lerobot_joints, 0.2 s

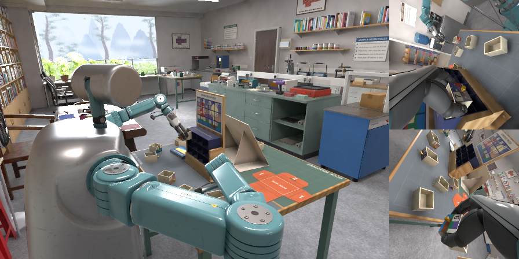R joints 96 62 -93 135 54 -58 21, 450 -179 131, 28 -19 -94, 57 82 0, 48, tips 15 15 124, 21 78 125, 4 78 125. L joints 69 72 -45 83 113 -77 -92, 528 417 195, 46 1 -89, 0 100 1, 48, tips 16 -15 124, 22 -78 126, 4 -78 126. Torso joints 284. Base. Camera 9 -743 628, 44 85 -30, 88 -47 -3
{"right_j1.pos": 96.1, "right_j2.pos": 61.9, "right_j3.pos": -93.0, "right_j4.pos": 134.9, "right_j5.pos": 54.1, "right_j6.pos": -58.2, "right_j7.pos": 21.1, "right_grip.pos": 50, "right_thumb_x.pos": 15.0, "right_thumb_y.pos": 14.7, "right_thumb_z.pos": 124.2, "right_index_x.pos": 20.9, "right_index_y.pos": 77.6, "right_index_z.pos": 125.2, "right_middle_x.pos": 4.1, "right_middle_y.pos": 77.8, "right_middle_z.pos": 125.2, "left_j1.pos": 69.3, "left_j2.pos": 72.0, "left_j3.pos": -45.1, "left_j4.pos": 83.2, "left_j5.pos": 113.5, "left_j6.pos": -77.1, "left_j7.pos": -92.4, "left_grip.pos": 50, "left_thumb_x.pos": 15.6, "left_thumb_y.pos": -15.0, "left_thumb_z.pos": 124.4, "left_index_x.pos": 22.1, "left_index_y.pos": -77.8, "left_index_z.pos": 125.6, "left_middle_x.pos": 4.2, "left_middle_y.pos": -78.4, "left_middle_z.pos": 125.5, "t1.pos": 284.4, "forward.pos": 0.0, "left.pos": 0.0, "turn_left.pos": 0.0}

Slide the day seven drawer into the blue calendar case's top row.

{"right_j1.pos": 96.2, "right_j2.pos": 61.9, "right_j3.pos": -92.9, "right_j4.pos": 135.0, "right_j5.pos": 54.3, "right_j6.pos": -58.3, "right_j7.pos": 21.1, "right_grip.pos": 35, "right_thumb_x.pos": 16.3, "right_thumb_y.pos": 34.6, "right_thumb_z.pos": 121.2, "right_index_x.pos": 21.1, "right_index_y.pos": 65.4, "right_index_z.pos": 123.5, "right_middle_x.pos": 3.6, "right_middle_y.pos": 70.0, "right_middle_z.pos": 123.7, "left_j1.pos": 73.1, "left_j2.pos": 69.5, "left_j3.pos": -48.0, "left_j4.pos": 80.4, "left_j5.pos": 112.1, "left_j6.pos": -77.6, "left_j7.pos": -91.4, "left_grip.pos": 35, "left_thumb_x.pos": 17.1, "left_thumb_y.pos": -34.1, "left_thumb_z.pos": 121.3, "left_index_x.pos": 21.7, "left_index_y.pos": -65.9, "left_index_z.pos": 124.1, "left_middle_x.pos": 4.3, "left_middle_y.pos": -71.2, "left_middle_z.pos": 123.4, "t1.pos": 283.8, "forward.pos": 0.0, "left.pos": 0.0, "turn_left.pos": 0.0}
